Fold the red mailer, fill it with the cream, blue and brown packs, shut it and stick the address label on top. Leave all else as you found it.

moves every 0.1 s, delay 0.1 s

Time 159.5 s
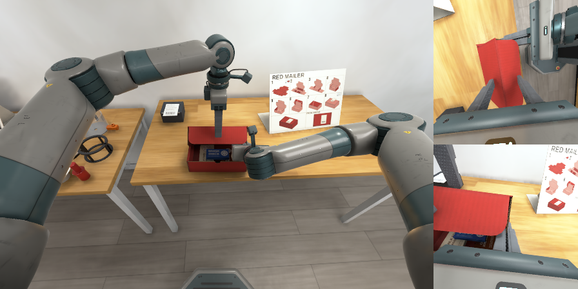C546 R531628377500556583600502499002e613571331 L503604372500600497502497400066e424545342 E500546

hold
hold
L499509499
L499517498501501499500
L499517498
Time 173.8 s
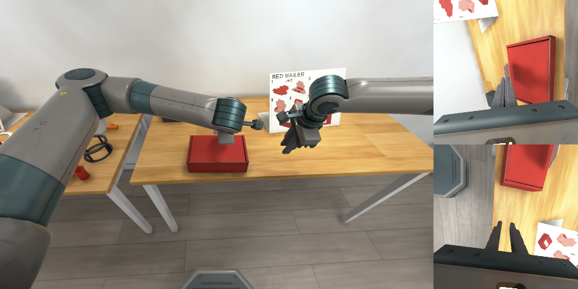C546 R565614358500596527498473596022e642535307 L507607377498573568502568427000e425551342 E500546

hold
hold
R485502514496499504494
R471504530492499508500 L499501499
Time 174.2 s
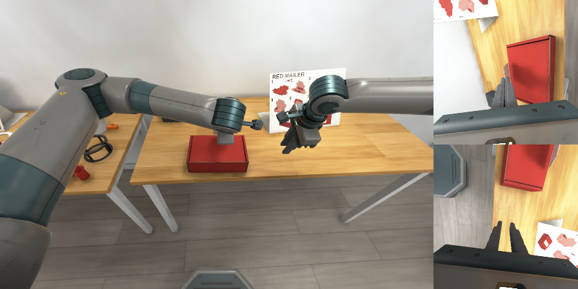C546 R564615359499597526498474597016e642536308 L507607377498573568502568427000e425551343 E500546

R458506543489499511494 L498509497500501499500e496505500
R454507546488499512500 L497520495499502499500e495509500
R452508544488498513497 L497526487e497516499
R450509540488498513500 L497528480e501520500
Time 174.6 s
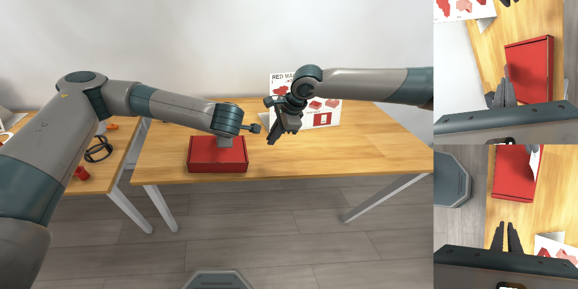C546 R550618373486598511499488599005e631539320 L507613376499573568501568427000e424553342 E500546

R447509535490499511497 L499528476
R443511529492499509500e451522535 L499530477
R439511522495499506500e448515533 L499529482
R436512514e447511530 L499527486
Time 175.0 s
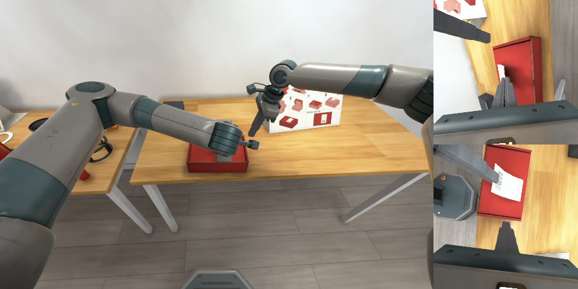C546 R532621384476597500498500600000e615545331 L507622369500573568501568427000e426560342 E500546

R435513507e448509526 L499525490
R438514502e451509522 L500519494
R451518500 L500512496
R466522499
